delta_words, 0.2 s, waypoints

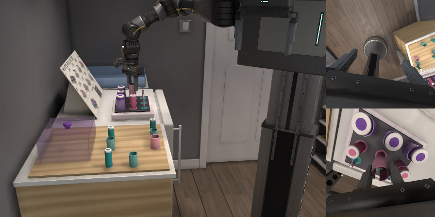R -155 493 1542, 0 100 0, -71 1 70, 38. L 241 142 767, 0 100 0, -85 0 53, 110. Base. Camera 622, 0 37 93, 100 0 0

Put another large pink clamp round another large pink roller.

R down 31 tipaway 0 close 38 L right 0 B500500500
